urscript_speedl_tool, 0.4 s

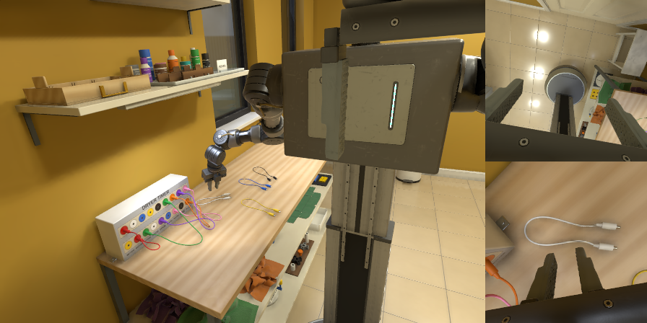R -199 623 1229, -19 93 31, 85 0 52, 26. L 121 76 182, 0 100 0, -85 0 52, 110. Base. Camera 717, -3 38 93, 100 8 0

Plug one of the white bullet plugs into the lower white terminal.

speedl(in_tool([0.002, 0.099, 0.051, -0.56, 0.10, 1.31]), a=5) # right
rq_move(194) # right
speedl(in_tool([0.000, 0.000, 0.000, 0.00, 0.00, 0.00]), a=5) # left
rq_move(0) # left
set_base([0.000, 0.000, 0.000])
